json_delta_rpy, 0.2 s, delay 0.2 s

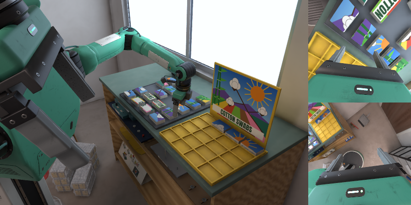R 408 -298 520, 34 19 -92, 30 -95 -8, 110. L 485 447 67, -12 11 -99, 34 94 6, 90. Base. Camera 537 -505 673, -15 84 -51, 99 15 -5

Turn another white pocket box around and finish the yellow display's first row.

{"left": {"position": {"x": 11.5, "y": 27.0, "z": 0.1}, "rotation": {"roll": -0.4, "pitch": 0.1, "yaw": 19.5}}}
